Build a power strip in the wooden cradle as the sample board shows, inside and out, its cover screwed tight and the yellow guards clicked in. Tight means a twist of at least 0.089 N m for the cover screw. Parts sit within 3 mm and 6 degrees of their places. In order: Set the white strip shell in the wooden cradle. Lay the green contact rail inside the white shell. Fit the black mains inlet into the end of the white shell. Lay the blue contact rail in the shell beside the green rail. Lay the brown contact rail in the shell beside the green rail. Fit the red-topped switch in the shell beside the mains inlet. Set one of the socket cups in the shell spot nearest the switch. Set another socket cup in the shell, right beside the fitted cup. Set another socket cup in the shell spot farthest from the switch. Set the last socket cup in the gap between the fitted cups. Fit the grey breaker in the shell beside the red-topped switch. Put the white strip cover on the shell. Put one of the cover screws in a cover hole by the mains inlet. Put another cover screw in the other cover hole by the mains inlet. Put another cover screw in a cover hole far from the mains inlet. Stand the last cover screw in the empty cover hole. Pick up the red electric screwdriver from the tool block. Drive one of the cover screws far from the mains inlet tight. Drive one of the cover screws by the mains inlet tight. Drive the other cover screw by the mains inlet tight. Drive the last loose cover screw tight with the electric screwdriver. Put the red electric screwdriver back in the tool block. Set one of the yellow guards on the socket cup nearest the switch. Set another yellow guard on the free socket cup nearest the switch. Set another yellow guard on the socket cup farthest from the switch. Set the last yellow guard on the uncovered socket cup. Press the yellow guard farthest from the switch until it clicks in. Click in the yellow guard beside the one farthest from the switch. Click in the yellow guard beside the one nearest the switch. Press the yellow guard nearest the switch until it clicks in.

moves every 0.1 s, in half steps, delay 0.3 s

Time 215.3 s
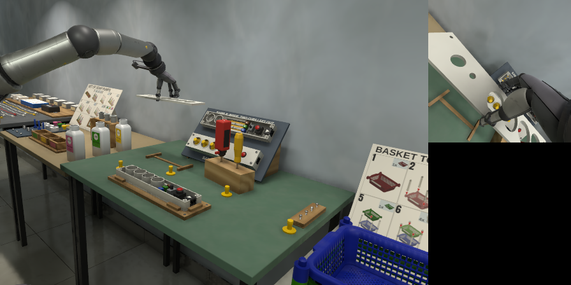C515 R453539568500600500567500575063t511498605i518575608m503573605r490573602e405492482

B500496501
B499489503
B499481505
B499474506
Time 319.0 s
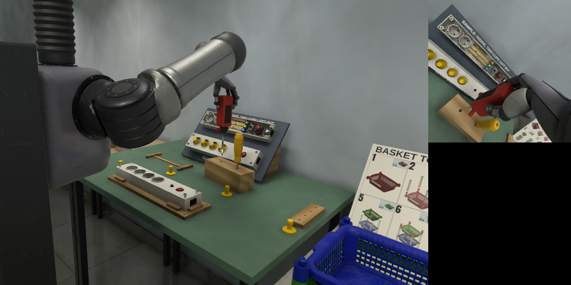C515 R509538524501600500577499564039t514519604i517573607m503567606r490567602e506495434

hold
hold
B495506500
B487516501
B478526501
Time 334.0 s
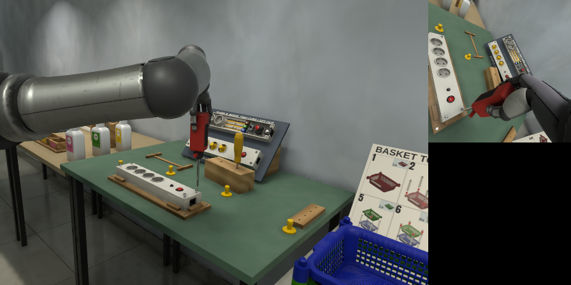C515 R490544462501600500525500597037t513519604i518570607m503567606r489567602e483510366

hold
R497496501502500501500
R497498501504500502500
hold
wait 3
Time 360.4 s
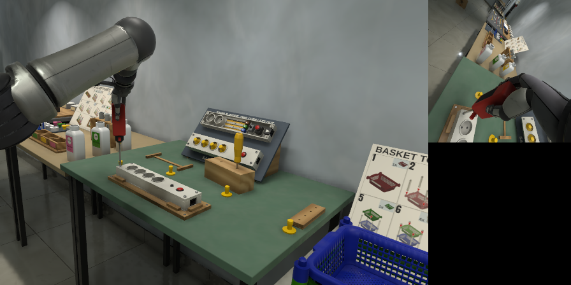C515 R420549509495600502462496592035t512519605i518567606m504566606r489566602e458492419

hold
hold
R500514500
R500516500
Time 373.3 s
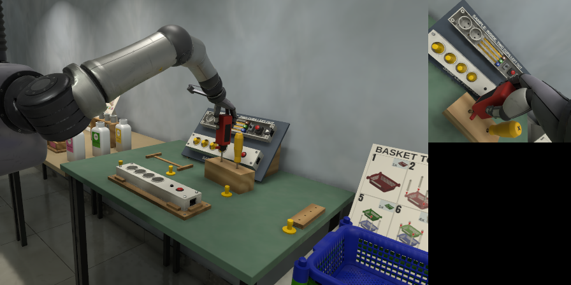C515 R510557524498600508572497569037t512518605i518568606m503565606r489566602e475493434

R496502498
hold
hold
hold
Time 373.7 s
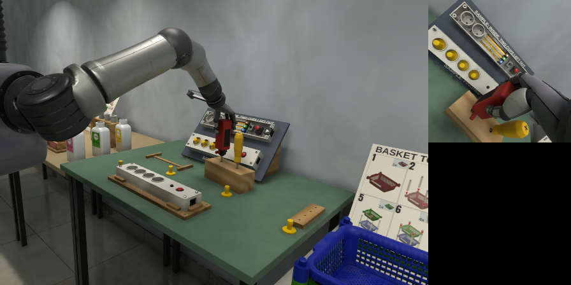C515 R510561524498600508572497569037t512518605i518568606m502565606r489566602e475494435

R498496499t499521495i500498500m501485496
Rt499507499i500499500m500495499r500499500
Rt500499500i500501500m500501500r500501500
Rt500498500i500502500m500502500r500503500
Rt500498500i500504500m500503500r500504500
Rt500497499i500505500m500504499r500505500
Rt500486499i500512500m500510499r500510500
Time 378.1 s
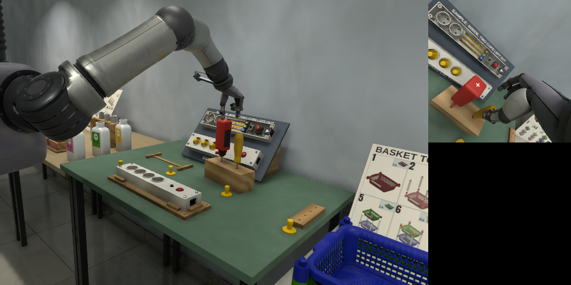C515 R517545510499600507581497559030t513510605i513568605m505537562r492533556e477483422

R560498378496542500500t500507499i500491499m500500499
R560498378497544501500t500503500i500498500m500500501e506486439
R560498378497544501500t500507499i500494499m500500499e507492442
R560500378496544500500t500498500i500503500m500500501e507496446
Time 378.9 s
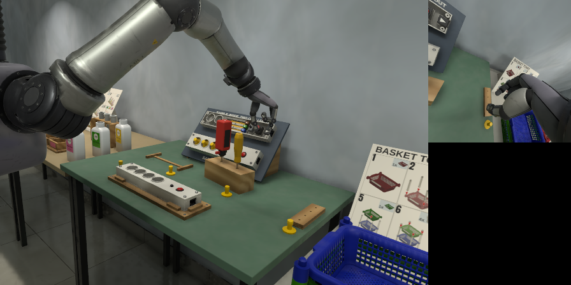C515 R538545468501600505599498515012t513522604i513557605m505537562r492533555e480476400

R544584412497540501500e524528500
R534606430497538501500e531540519
R526622448497536501500e535550534
R519634463497532501500e536560547
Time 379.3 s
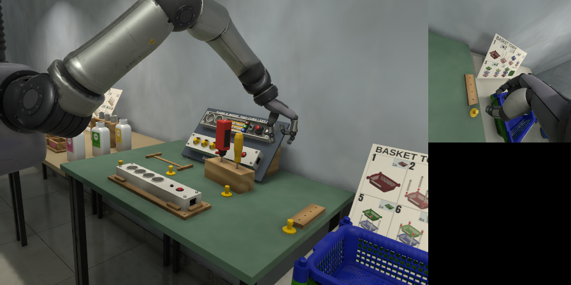C515 R548550449501600503599500490018t513518604i513560605m505537563r492533555e482477394

R512640475497524501500e535568549
R506630483500514500500
R502608490500508500500
R498574495
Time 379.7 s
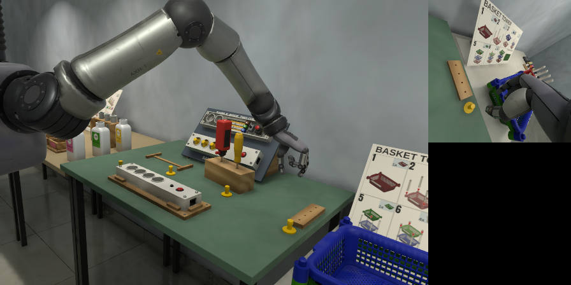C515 R554570439500600501595500469018t513518604i513560605m505537563r492533555e487485399

R496540498
hold
hold
hold
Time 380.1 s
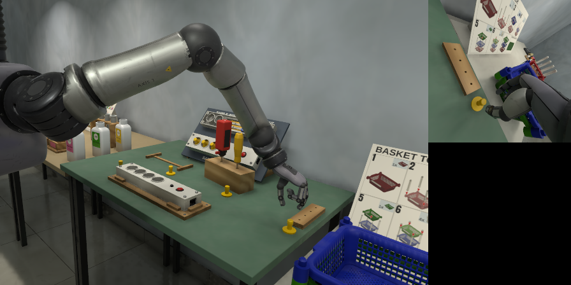C515 R555589437500600500593501462018t513518604i513560605m505537563r492533555e491495406

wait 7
R499498502
hold
hold
hold
R502516501500498500500
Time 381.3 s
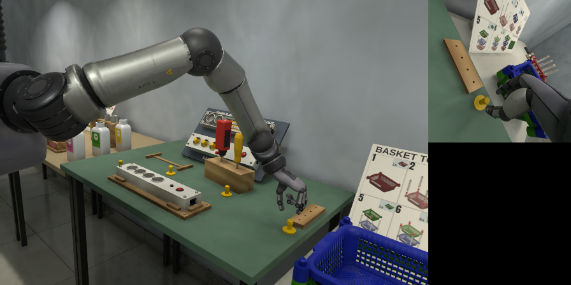C515 R555591437500600501593501462018t513518604i513560605m505537563r492533555e492496407

R504534500498498499500t500504500i500498500
R503542499t500505500i500497500
R501538498
R498524499t500504500i500497500
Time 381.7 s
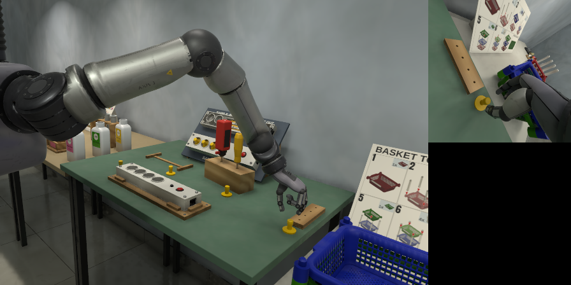C515 R555593437500600501593501463018t513518604i513560605m505537563r492533555e492497407

Rt500504500i500497500
hold
Rt500503500i500497500
Rt500503500i500497500
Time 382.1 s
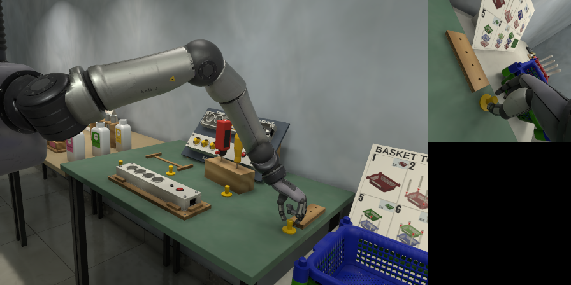C515 R556599437500600500593500463011t513524604i513557605m505537563r492533555e493501410

Rt500503500
Rt500504500i500497500
Rt499500500i499500500
Rt500504499i500496499m500500499
Rt501508497i501492497m500500497r500500497
hold
Rt501509498i501491498m500500497
R497486501t500509497m500500497r500500498
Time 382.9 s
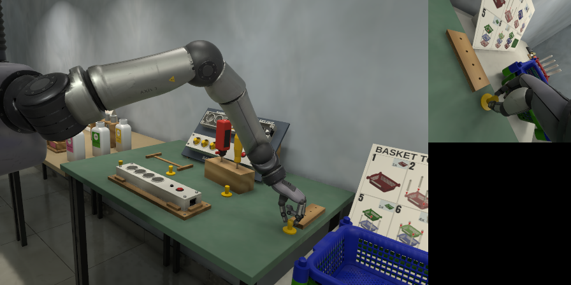C515 R556599437500600500593500463005t513528605i513554605m505537563r492533555e493501410

R495466502r500500498e497480483
R481440509500498500500t501509497m500500497r500500498e488456477
R456416520498494499500i501490497r500500498e477434478
R427412535497492501500m500500497r500500498e466422489
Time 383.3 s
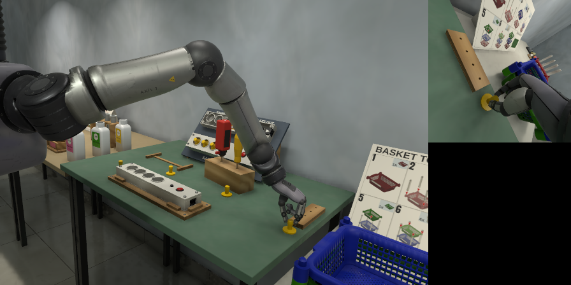C515 R556599437500600500593500463003t513529604i513552605m505537559r492533552e493501410

R399426548496490500500t501509497i502490496r500501498e456424504
R381450558495488502500t501511496i502489496m500500498e454436519
R371472562495486502500i502489496m500501498r500501499e454450534
R367486565495486502500r500501499e455462541
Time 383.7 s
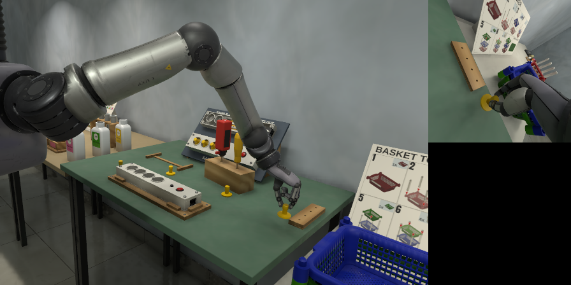C515 R550587440500600499594500466003t513529604i513552605m505537556r492533549e489492407

R365494564495486502500e456472548
R367498565493486501500e456478553
R365500564492486503500e455484556
R365500566492486503500r500501499e452488557
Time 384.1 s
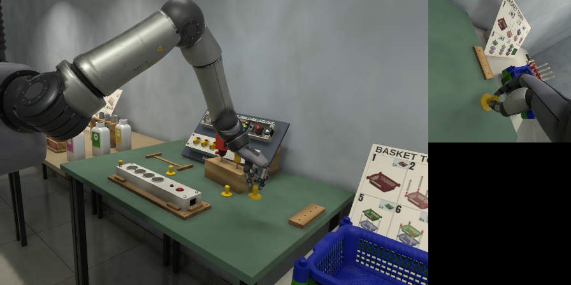C515 R530581450500600497596499473003t513529604i513552605m505538553r492535548e481482412

R365500566495486502500e449492558
R365498566495486502500e448496557
R365500564495486502500e445500558
R365500564495486502500e442506559
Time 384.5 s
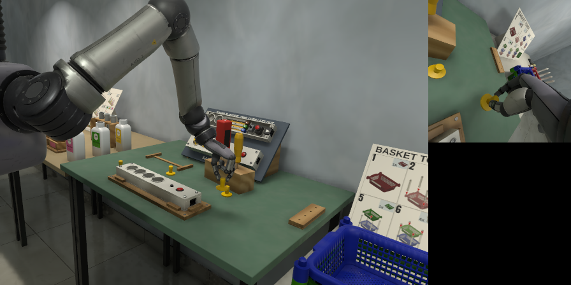C515 R507581461499600492598499481003t513529604i513552605m505538553r492535547e474479421

R365502566495486502500e440510559
R370504564495488502500e440516559
R376508560495488502500e441522557
R396514549e449524549
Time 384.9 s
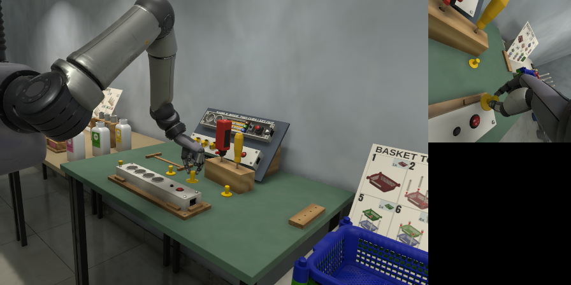C515 R485581472500599489599499489003t513529604i513552605m505538553r492536547e464478432

R423520535497494501500e462526540
R452518522
hold
hold
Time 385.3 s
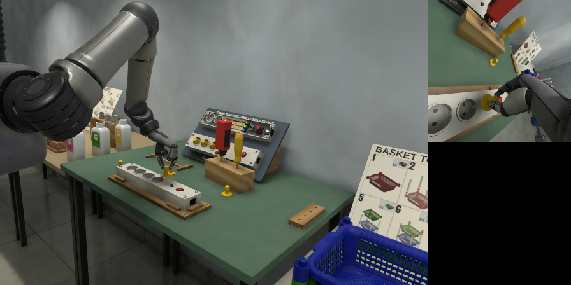C515 R465582482500599486600500495003t513529604i513552605m505538553r492536547e454482441

R496500500
hold
hold
hold
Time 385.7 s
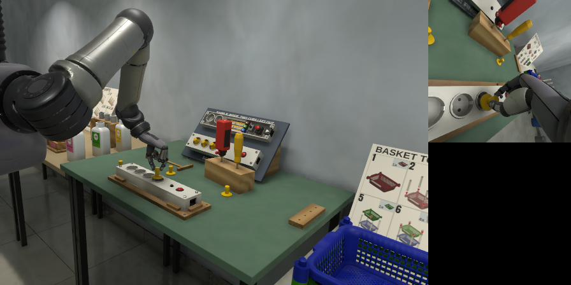C515 R459585485500599485600500497003t513529604i513552605m505538553r492536547e451484445

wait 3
R502500501501500498500
R503504503501500494500
R502506505499500493500
R502506505
R500506504
hold
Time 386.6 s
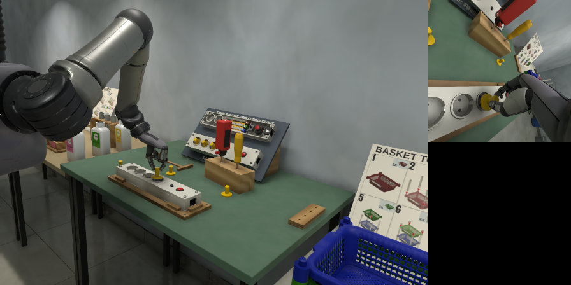C515 R459585485501599486600499497003t513529604i513552605m505538553r492536547e451485445

R499504502503500499500
R498504499507500499500
R497508497514500498500
R499508493518500499500
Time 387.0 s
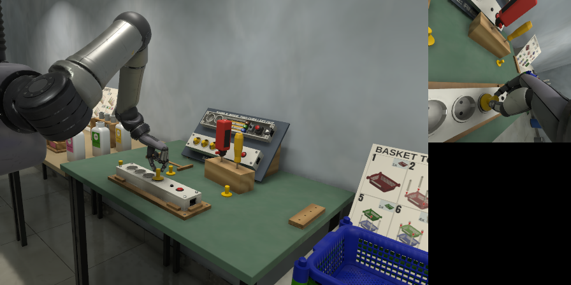C515 R459586486503599485600497497003t513529604i513552605m505538553r492536547e450486446

R498510490520500500500
R498510490515500500500
R499512493512500499500
R498510495
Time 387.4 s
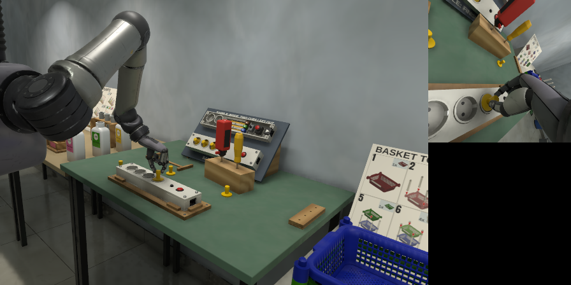C515 R459587486504600491600496497003t513529604i513552605m505538553r492536547e449485446

R497508497
R498504499
hold
hold
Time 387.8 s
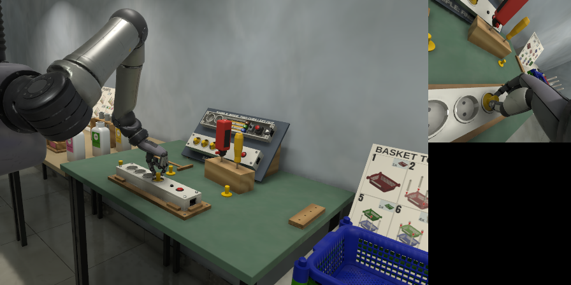C515 R459589485504600499600496496003t513529604i513552605m505538553r492536547e447484446

hold
Rt501508498i501492498
Rt500503499i500497499
Rt500499500i500501500
Rt500498500i500502500
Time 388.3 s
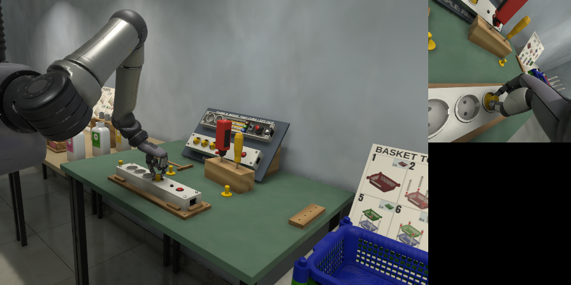C515 R459590485504600499600496496003t513529604i513552605m505538553r492536547e447485446

Rt500497500i500503500
Rt500497500i500503500
Rt500496500m500500501r500500501
Rt500496500i500501500m500499504r500499504
R498500499m500500505r500499505
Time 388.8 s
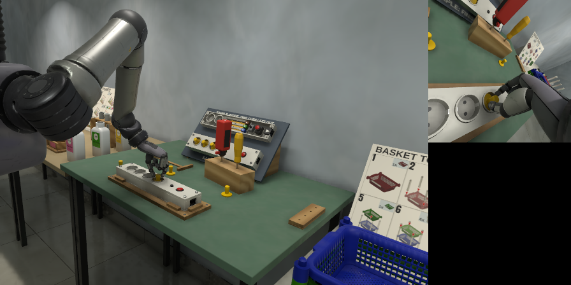C515 R459590485504600499600496496008t512526604i513556605m505538553r492536547e447485446

Rt500498500i500501500m500500505
R501496498t500498500r500499504
R511478501500502500500r500499504
R530462501500504500500t500496500i499503500m500500502e526480477
R568460505501512503500e546486471
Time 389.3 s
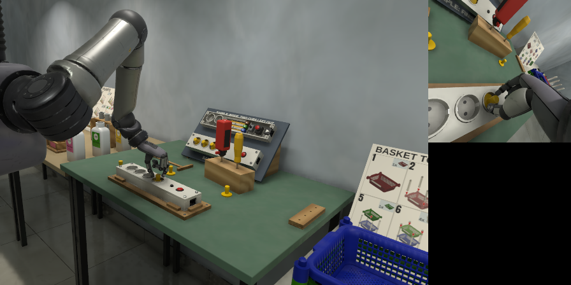C515 R459590485504600499600496496012t512522604i513557605m505537558r492535551e447485447

R607472507501518503500i500502500e562498471
R635484508501522503500m500500501e568514476
R644494508501526503500m500500501e570526481
R645498509502528501500e567536484
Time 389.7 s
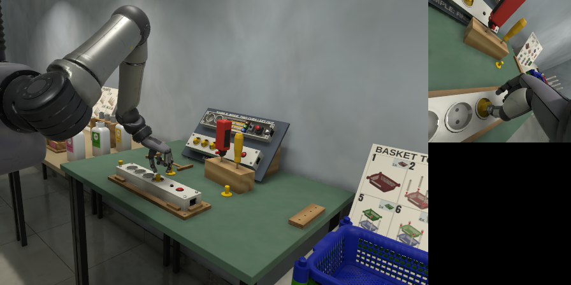C515 R464586485503600499600496494017t512519604i512560605m506537560r492534555e451483444

R645502509502528501500e564546490
R645508509502526501500m500499501e560556494
R639518508502524501500e554564498
R611530507502518501500
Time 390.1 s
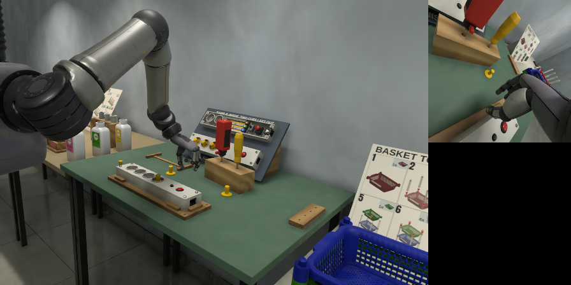C515 R487584487501600499598499479018t512518604i513560605m506537561r492534555e462486440

R577536504500512500500
R539528500
R515514500501502498500
hold
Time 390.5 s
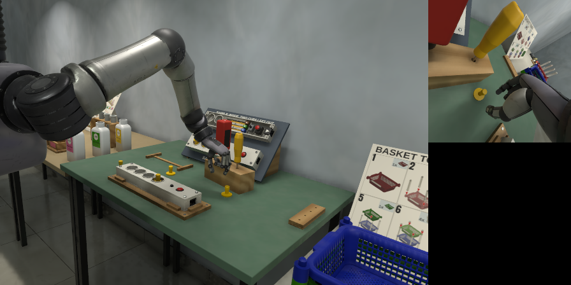C515 R508586488500600500594500467018t512518604i513560605m506537562r492534555e472496439

hold
hold
hold
hold
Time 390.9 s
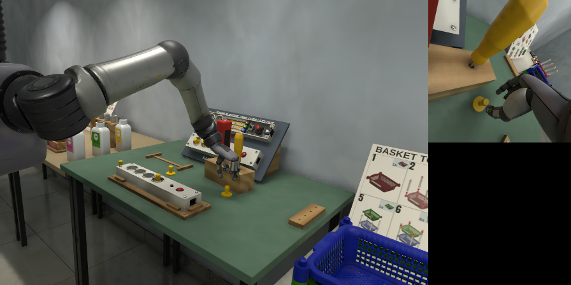C515 R516591489500600500593500463018t512518604i513560605m506536562r492534555e473501440

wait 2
R496518498
R496536498t501503500i500497500
R496544498t501504500i500496500
R498538499i500496500
R498526499t500503500i500496500
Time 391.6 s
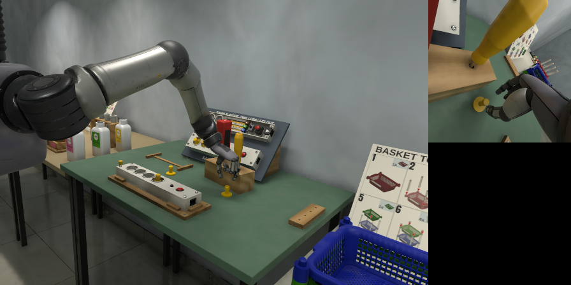C515 R516591489500600500593500463018t512518604i513560605m506536562r492534555e473501441

Rt500503500i500496500
Ri500496500
R496498498t500503500i500496500
Rt499503500i500496500
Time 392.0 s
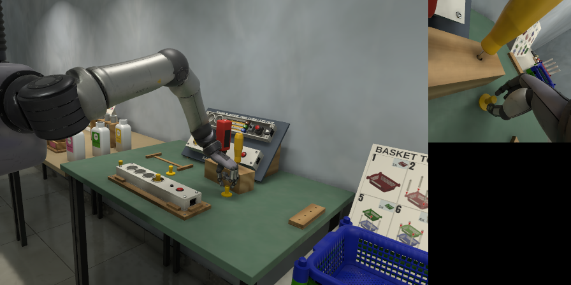C515 R516598489500600500593500463012t513522604i513556605m506536562r492534555e473506443

Ri500495500
Rt500501500
Rt501503499i501496498
Rt501509498i501492497m500500498r500500498
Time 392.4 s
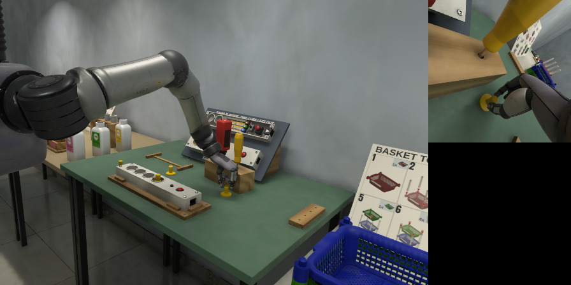C515 R516599489500600500593500463007t513525604i513552605m506536562r492534555e473506443

Rt502513496i502489495m500500497
Ri502490496r500500498
Rt501512496i502489496m500500497r500500498
R496484500m500500497r500500498
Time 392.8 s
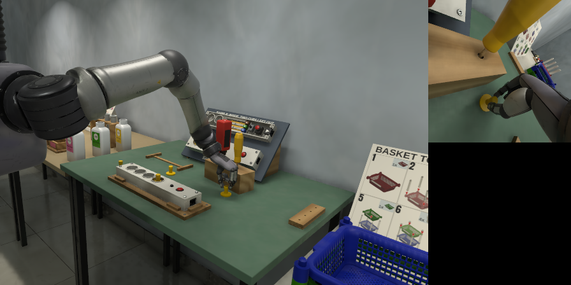C515 R515599489500600500593500463005t513525604i513549605m506536562r492534555e473506443

R494462499r500500498
R482432501499498502500t501511497m500500497r500500498e499452482
R462408502497494501500e492432474
R432400504495488502500m500500498r500500498
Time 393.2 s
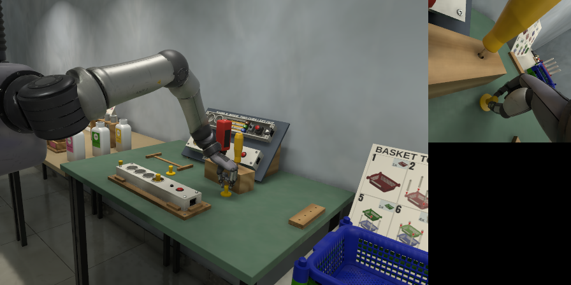C515 R515599489500600500593500463004t513527604i514550605m506537558r492534552e473506443

R403412506493484501500m500500498r500501498
R379434506492480503500
R365458507490478502500e450448504
R360478509490478502500m500501499r500501499e449464510
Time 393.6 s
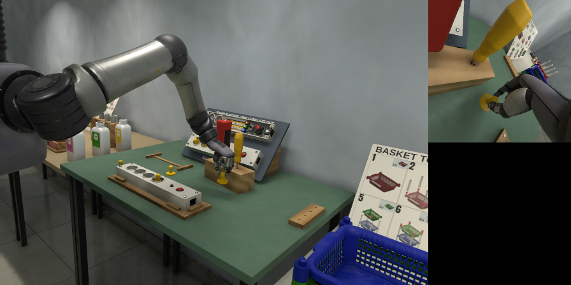C515 R510586489500600499594500466004t513527604i514550605m506537555r492534550e472496439

R357490510490478502500e446476517
R355498509490478502500e441484524
R355502509490478502500e437490526
R358512508493480501500e436500530
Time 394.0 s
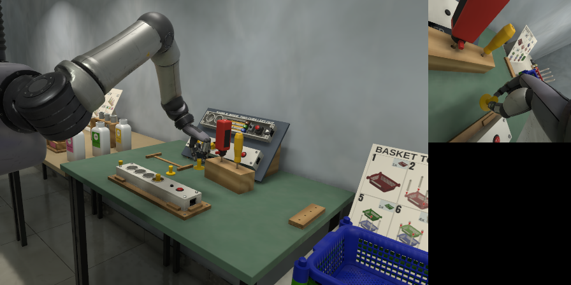C515 R489577491499600494598500478004t513527604i514550605m506537554r492535548e463486439

R367522508493484501500e439510534
R392532506495486502500
R426536504
R460532501497496501500
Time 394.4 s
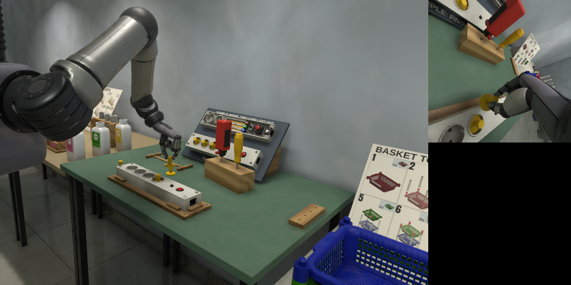C515 R465577492499599489600500490004t513527604i514550605m506538553r492536548e453484443

R480520500
hold
hold
hold
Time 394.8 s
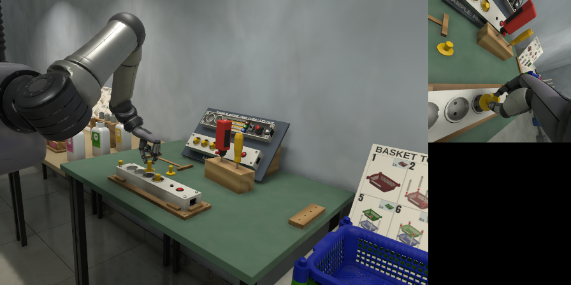C515 R451583493499599486600500496004t513527604i514550605m506538553r492536548e446487448

hold
Rt502512496r500500499
hold
hold
hold
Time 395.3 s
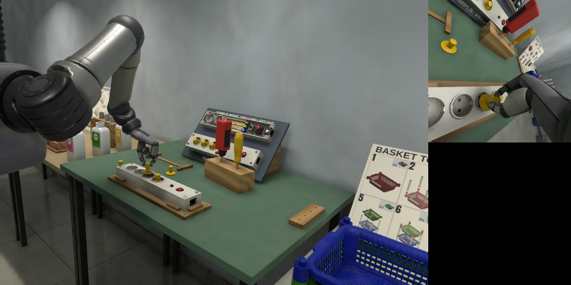C515 R450584493499599486600500497004t513527604i514550605m506538553r492536548e445488449

R500500500
R504504502498500499500
R505508502
R504510502
R502508501499500497500
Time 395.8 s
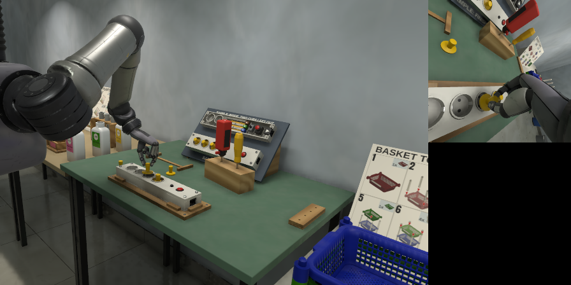C515 R450584493499599486600500497004t513527604i514550605m506538553r492536547e445488449

R499506502
R498504504
R499504502504500500500
R499506497511500501500
